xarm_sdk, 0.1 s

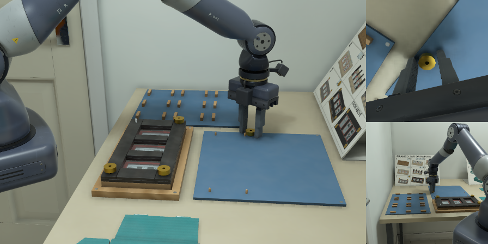R 608 -160 14, -1 0 -100, 30 -95 -1, 33. Base. Camera -37 -962 480, 46 80 -40, 86 -50 -2
arm.set_servo_cartesian([608.0, -160.2, 14.2, -179.7, 0.3, 17.6])
arm.set_gripper_position(253)
base.move(0.0, 0.0, 0.0)

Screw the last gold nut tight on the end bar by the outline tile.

arm.set_servo_cartesian([607.6, -160.2, 14.3, -179.7, 0.2, 17.6])
arm.set_gripper_position(168)
base.move(-0.1, 0.0, 0.0)
